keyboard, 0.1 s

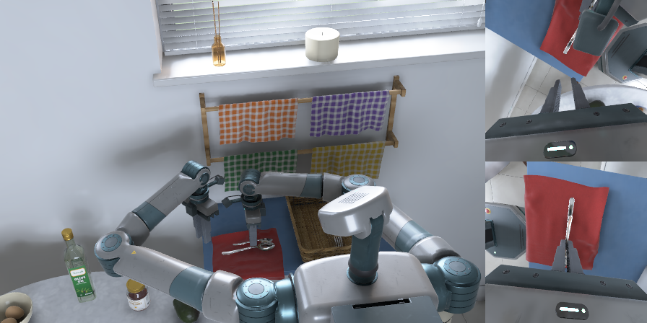R -27 1317 1357, -1 100 0, -9 0 100, 5. L -189 1232 1300, 0 100 0, 71 0 -70, 26. Base. Camera 1364, -3 58 81, 100 5 0

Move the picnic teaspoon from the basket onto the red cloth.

R> f2 q1 x5
